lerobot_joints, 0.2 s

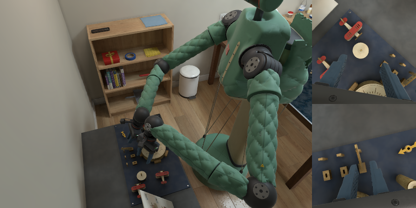R joints 58 0 -80 84 -146 84 63, 749 311 95, 42 12 -90, 28 -96 0, 22. L joints 30 69 -41 122 -135 92 90, 652 480 173, 28 29 -91, 72 -69 0, 61. Torso joints 797. Camera 563 1054 1136, 2 -71 -71, -100 0 -3
{"right_j1.pos": 58.1, "right_j2.pos": -0.1, "right_j3.pos": -79.5, "right_j4.pos": 84.2, "right_j5.pos": -146.5, "right_j6.pos": 83.7, "right_j7.pos": 63.2, "right_grip.pos": 20, "left_j1.pos": 30.2, "left_j2.pos": 68.9, "left_j3.pos": -41.4, "left_j4.pos": 122.4, "left_j5.pos": -134.8, "left_j6.pos": 91.8, "left_j7.pos": 89.8, "left_grip.pos": 55, "t1.pos": 796.8}

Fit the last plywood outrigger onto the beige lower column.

{"right_j1.pos": 57.8, "right_j2.pos": -1.3, "right_j3.pos": -79.9, "right_j4.pos": 82.6, "right_j5.pos": -147.1, "right_j6.pos": 82.7, "right_j7.pos": 63.3, "right_grip.pos": 20, "left_j1.pos": 27.6, "left_j2.pos": 71.5, "left_j3.pos": -41.2, "left_j4.pos": 118.0, "left_j5.pos": -135.4, "left_j6.pos": 85.1, "left_j7.pos": 86.7, "left_grip.pos": 62, "t1.pos": 796.8}
